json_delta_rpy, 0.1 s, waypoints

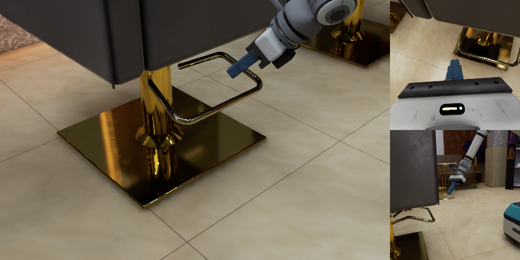R 657 -196 399, 64 33 -70, 41 -91 -5, 0. Camera 93 382 791, 64 -54 -55, -65 -76 -3

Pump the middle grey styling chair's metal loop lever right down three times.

{"arm": {"position": {"x": 47.4, "y": -67.5, "z": -60.0}, "rotation": {"roll": -1.2, "pitch": 3.0, "yaw": -16.4}}}
